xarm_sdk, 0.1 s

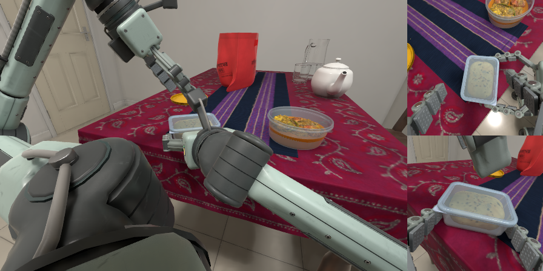R 246 431 17, 18 92 -34, 98 -19 0, 108. L 229 458 113, 57 6 -82, 10 -99 0, 105. Camera 106 83 220, 37 80 -48, 91 -42 0
right.set_servo_cartesian([246.0, 430.6, 17.3, 179.7, -70.1, 79.3])
right.set_gripper_position(793)
left.set_servo_cartesian([228.6, 457.9, 113.0, 179.9, -35.0, 5.8])
left.set_gripper_position(769)

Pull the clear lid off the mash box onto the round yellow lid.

right.set_servo_cartesian([246.2, 430.6, 17.1, 179.7, -70.1, 79.2])
right.set_gripper_position(739)
